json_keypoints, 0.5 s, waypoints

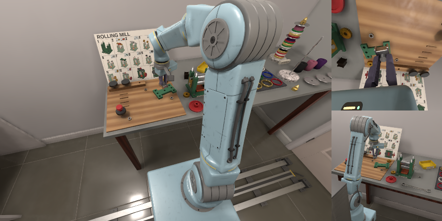R 510 57 155, 0 1 -100, -38 92 1, 15. Base. Camera 13 166 557, 61 -16 -78, -25 -97 0
{"arm": {"points": [509.6, 56.1, 275.0, 516.5, 41.1, 154.9, 503.2, 73.0, 155.1]}, "base": [0.0, 0.0, 0.000]}

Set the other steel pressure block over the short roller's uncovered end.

{"arm": {"points": [566.0, -134.8, 313.9, 565.9, -143.9, 193.8, 565.9, -123.9, 194.0]}}
